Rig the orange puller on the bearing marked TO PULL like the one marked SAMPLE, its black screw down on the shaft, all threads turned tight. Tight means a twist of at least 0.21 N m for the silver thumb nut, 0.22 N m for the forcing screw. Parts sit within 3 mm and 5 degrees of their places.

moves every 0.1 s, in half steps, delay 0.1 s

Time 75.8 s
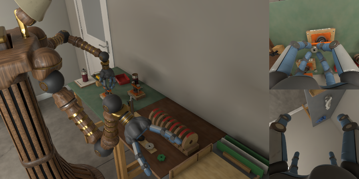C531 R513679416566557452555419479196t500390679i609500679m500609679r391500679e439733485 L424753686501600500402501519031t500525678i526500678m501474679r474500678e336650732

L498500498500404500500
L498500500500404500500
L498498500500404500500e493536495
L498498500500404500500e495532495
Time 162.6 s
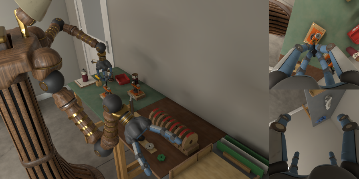C531 R513679416566557452555419479196t500390679i609500679m500609679r391500679e439733484 L419737694500600499466501594014t500517679i516499680m500483678r483501679e330624731

L496504499
L498506498
L498508498
L498508500
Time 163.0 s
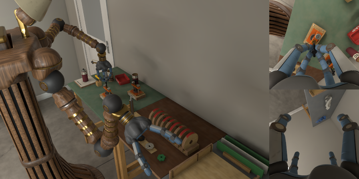C531 R513679416566557452555419479196t500390679i609500679m500609679r391500679e439733484 L418738694499600500466500594014t500517679i516499680m500483678r483501679e331625731

L496506501e508500499
L498506498
L498506498
L498508498i476504485m501520488
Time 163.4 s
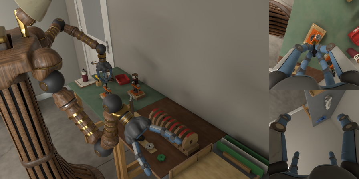C531 R513679416566557452555419479196t500390679i609500679m500609679r391500679e439733484 L418740694499600500466500594014t500517679i516499680m500483678r483501679e332625731

L498508500
L498508500
L498508500
L498508498
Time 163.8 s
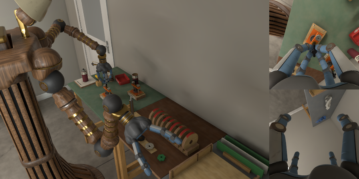C531 R513679416566557452555419479196t500390679i609500679m500609679r391500679e439733484 L418742694499600500466500594014t500517679i516499680m500483678r483501679e332627731

L500508498
L500508498
L498508498
L498506500
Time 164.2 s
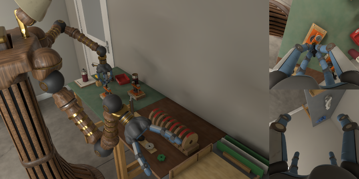C531 R513679416566557452555419479196t500390679i609500679m500609679r391500679e439733484 L419745694499600500466500594014t500517679i516499680m500483678r483501679e333629732

L498506500
L498508500
L498506500
L498498500
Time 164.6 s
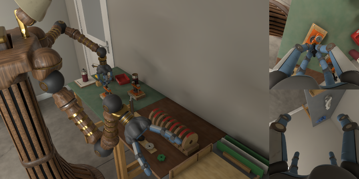C531 R513679416566557452555419479196t500390679i609500679m500609679r391500679e439733484 L419746694500600500466500594014t500517679i516499679m500483678r483501679e333630732

hold
hold
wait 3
L498498500500540500500
L498498500500580500500e508492499
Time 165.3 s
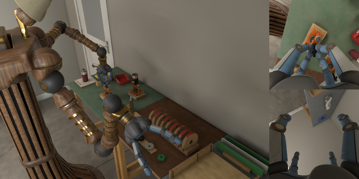C531 R513679416566557452555419479196t500390679i609500679m500609679r391500679e439733484 L419746694499600500478500598014t500517679i516499679m500483678r483501679e333630732

L498498500500592500500
L498500500500592500500e508488499
L500498500500592500500
L500498502500592500500e508488499
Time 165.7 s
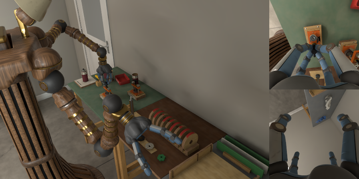C531 R513679416566557452555419479196t500390679i609500679m500609679r391500679e439733484 L419746694499600500539500592014t500517679i516499679m500483678r483501679e334628731

L500498502500592498500
L500500502500592500500e508490499
L500500500500580500500
L500498500500544500500
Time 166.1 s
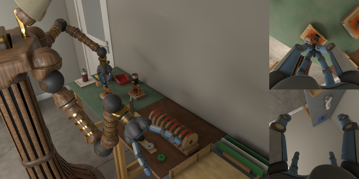C531 R513679415566557452555419479196t500390679i609500679m500609679r391500679e439733484 L419746694499600500592500539014t500516678i516499679m500483678r483501679e336625731

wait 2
L498500500t500487493i478504487m501518490r520499489
Lt500494497i490502495m500508496r509499495
Lt500501500i501500500m500499500r500499500
L500500500500500500500r499500500
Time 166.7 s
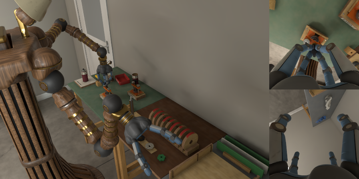C531 R513679415566557452555419479196t500390679i609500679m500609679r391500679e439733484 L419746694499600500594501534014t500517679i516499680m500483678r483501679e336625731

Lt500502500i501501500m500499500r499500500
Lt500502499i502501499m500499499r498500499
L498500500t500504500i503501499m500497499r497500499
Lt500509500i512502499m500490499r490500499
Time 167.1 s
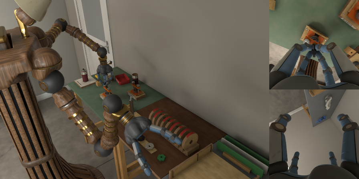C531 R513679416566557452555419479196t500390679i609500679m500609679r391500679e439733484 L419746694499600500594501533019t500519679i519498680m500480679r480500679e336625731

Lt500514500i518502499m500483500r486500500
Lt500517500i519501500m500482501r483500501
Lt500518500i517500500m500482501r482500501
Lt500516501i516500501m500484501r483500501
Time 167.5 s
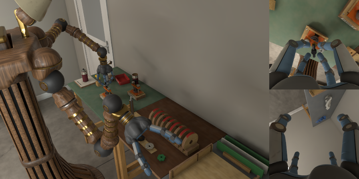C531 R513679416566557452555419479196t500390679i609500679m500609679r391500679e439733484 L419746694499600500594501534049t500534678i534500678m500465678r467500678e336625731

Lt500510500m500490500
Lt500505500i506500500r494500500
hold
hold
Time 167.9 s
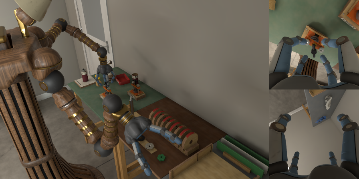C531 R513679416566557452555419479196t500390679i609500679m500609679r391500679e439733484 L419746694499600500594501534080t500550679i550500679m500450679r451500679e336625731

hold
L495500507492500497500
L488502520481500492500e450520504
L485504528476500489500
L485504528474500489500
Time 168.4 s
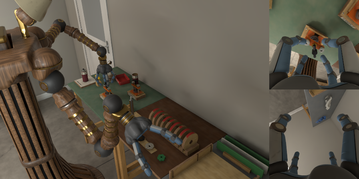C531 R513680415566557452555419479196t500390679i609500679m500609679r391500679e439733484 L418747696501600493594501534080t500550679i550500679m500450679r451500679e330627732

L480504517483496492500
L472502504494490497500
L459498497498484500500
L444498501500480500500e447488493
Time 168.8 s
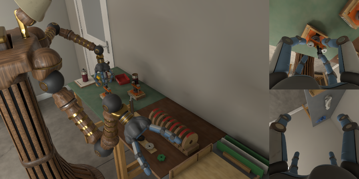C531 R513679416566557452555419479196t500390679i609500679m500609679r391500679e440733484 L414748699508598481593500537080t500550679i550500679m500450679r450502679e317633732

L444500521502474500500r502497499e444484491
L460500546500472500500r503496499e453492492
L489500556500472500500r504497499e477500497
L521500550500470500500r505499499e510506503
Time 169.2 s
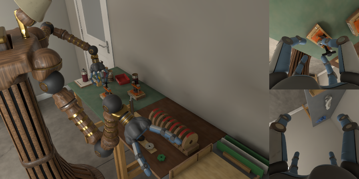C531 R513679415566557452555419479196t500390679i609500679m500609679r391500679e440733484 L405748704511598483584500553080t500550679i550500679m500450679r447499679e305630730

L543500523500470500500r505502499e533506506
L554500493502470500500r504504499
L545498460502470500500
L528498436502470500500r498505501
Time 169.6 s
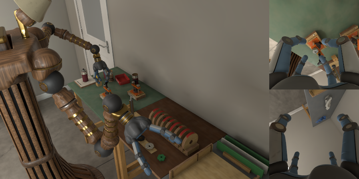C531 R513679416566557452555419479196t500390679i609500679m500609679r391500679e440733484 L412748710515598485570500571080t500550679i550500679m500450679r454497678e310631731

L498500424500470500500r496503501e521490503
L468498425500470500500r494501502e496488501
L442500445500472500500r494498502
L428502471500472500500r495496501
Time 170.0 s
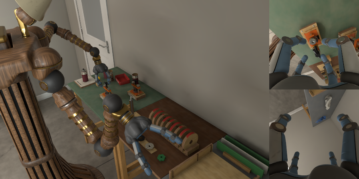C531 R513679416566557452555419479196t500390679i609500679m500609679r391500679e439732485 L413748695518598490551500586080t500550679i550500679m500450679r453504678e313629732

L432500505500470500500
L446500531500470500500r502496500
L474500546498472500500r505498499
L507502552500472502500r506500499
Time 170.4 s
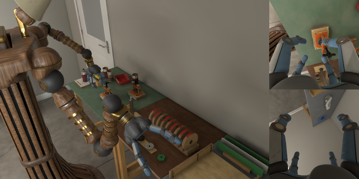C531 R513679415566557452555419479196t500390679i609500679m500609679r391500679e439733485 L400748695520598494530499595080t500550679i550500679m500450679r444499680e299630729

L537502538500470502500r506502499e536508510
L558500513500470500500r503504500
L562500478500470500500r500505500
L552500449502470500500r497504501
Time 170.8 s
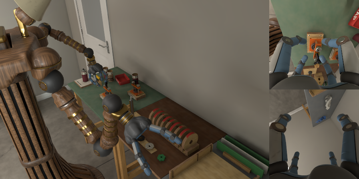C531 R513679416566557452555419479196t500390679i609500679m500609679r391500679e439733485 L406748703521598498509500600080t500550679i550500679m500450679r454497678e302632730

L527498428502470500500r496502501
L499498417500472500500r495499501
L470498427500472500500r495497501
L447500446500472500500e484522498
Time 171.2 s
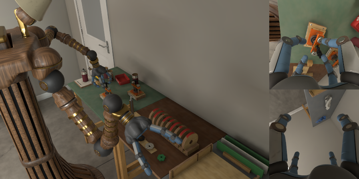C531 R513679416566557452555419479196t500390679i609500679m500609679r391500679e439733485 L412748687520598504482500598080t500550679i550500679m500450679r449504679e312642732

L439500478500472500500r501495500
L443500509500472500500
L464502535500470500500r505499499
L493502551500470500500r506502499
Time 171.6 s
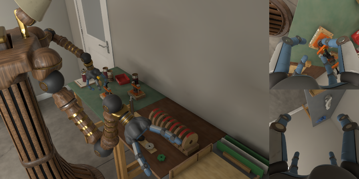C531 R513679415566557452555419479196t500390679i609500679m500609679r391500679e439733484 L402748684520598508463500593080t500550679i550500679m500450679r445497680e305644731

L525500549500470502500r505504499
L553500533500470502500
L569502503500470500500r498504501
L571500473500470500500r495503501
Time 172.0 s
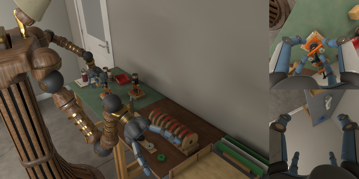C531 R513679416566557452555419479196t500390679i609500679m500609679r391500679e439733485 L408749694516598512440500580080t500550679i550500679m500450679r456500677e311650731

L554500447502472500500
L531498427502472500500r495498501e585536501
L498498426500472500500r496496501e560534496
L471500435500472498500e528534494
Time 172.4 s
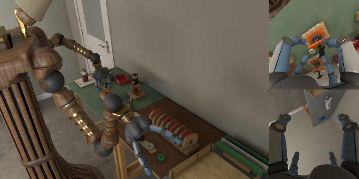C531 R513679416566557452555419479196t500390679i609500679m500609679r391500679e439733485 L418749684513598516425499566080t500550679i550500679m500450679r449504679e325656732

L453500464500472498500r503496500
L443500493500472500500
L455500526500470502500r506500499
L478500551500470502500r506503499
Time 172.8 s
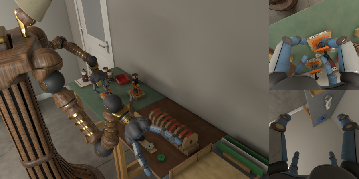C531 R513680415566557452555419479196t500390679i609500679m500609679r391500679e439733484 L409749676510598519412500548080t500550679i550500679m500450679r446496680e325662731

L512500559500470500500
L539502555500470500500r499505500
L551502532500474500500r496504501
L547500504500482500500r494502501
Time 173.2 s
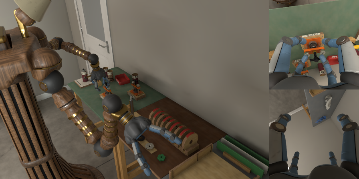C531 R513679415566557452555419479196t500390679i609500679m500609679r391500679e439733484 L411749688505598520404500527080t500550679i550500679m500450679r456500678e321664730

L531498492500490500500r494499501e542506499
Lr495497501e520500499
L500498498502500498500r496496501
Lr497495501
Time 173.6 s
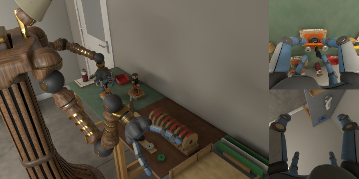C531 R513680416566557452555419479196t500390679i609500679m500609679r391500679e439733484 L418749688503598520402499517080t500550679i550500679m500450679r450504678e329665730

Lt500499500i499500500m500501500r499496501
L501498506494490499500t500493500i494500500m500506500r507497500
L502496512488476498500t500488500i488500500m500512500r513498500
L500496518484468498500t500488500i488500500m500512500r513498499
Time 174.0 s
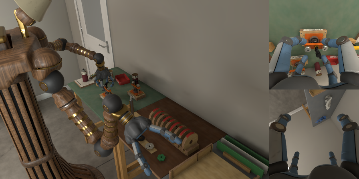C531 R513679416566557452555419479196t500390679i609500679m500609679r391500679e439733484 L418749688503598519401500514076t500548679i548500679m500452679r450502679e328666730

L501494520482462498500t500488500i488500500m500512500r513499499
L501494520482462498500t500488500i488500500m500512500r513500500e479518495
L500494518486468500500t500488500i488500500m500512500r512500500
L500496512490476499500t500488500i487500500m500512500r512500500
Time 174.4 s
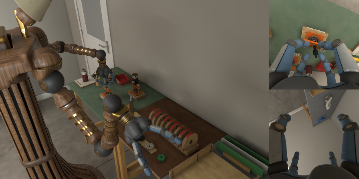C531 R513679416566557452555419479196t500390679i609500679m500609679r391500679e439733484 L418748692500600506401501486045t500531679i534500679m500466679r466500679e322671729

L499498508492484499500t500488500i487500500m500513500r513500500
L499498504496492501500t500495500i494500500m500508500r511500500
Li493500499m500507499r506500499
Lt500495498i494500497m500506497r505500497
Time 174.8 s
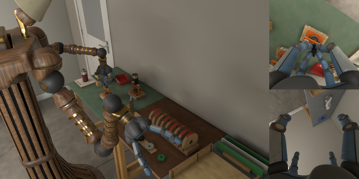C531 R513679416566557452555419479196t500390679i609500679m500609679r391500679e439733484 L419748694500600500404500473020t500519680i520500680m500479680r480500680e320673728

L498498498t500489494i486500492m500514492r511500492
Lt500484491i479500487m500520487r519500488
Lt500484491i479501487m499520488r520500488
Lr519500489
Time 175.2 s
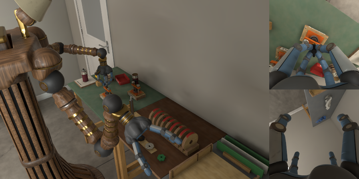C531 R513679416566557452555419479196t500390679i609500679m500609679r391500679e439733484 L419748694499600500404499473015t500517679i517500678m501482678r483500678e320673728

Lm498519489r518500489
hold
L500494500
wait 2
L498494498500522500500
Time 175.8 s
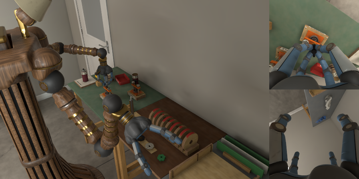C531 R513679416566557452555419479196t500390679i609500679m500609679r391500679e439733484 L419748694499600500404499473014t500516678i517499678m500483678r483500677e321673728

L498494498500546500500
L498494500500556500500i480503488
L498494500500556500500e509474507
L498494500500556500500
